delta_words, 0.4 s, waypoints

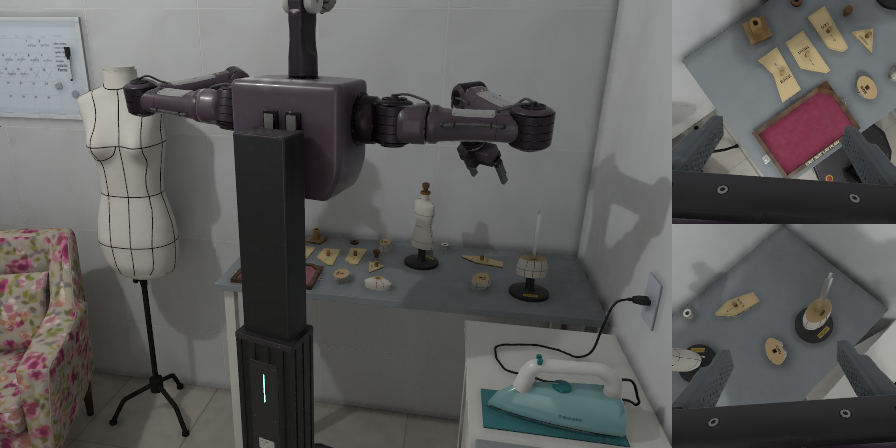R 448 417 1579, 47 80 37, 62 0 -79, 96. L -224 424 1822, 29 92 25, 62 1 -78, 110. Base. Camera 816, 0 34 94, 100 0 0

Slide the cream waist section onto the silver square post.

R up 1 near 2 tipaway 0 L up 1 near 2 tipaway 0 B512500526
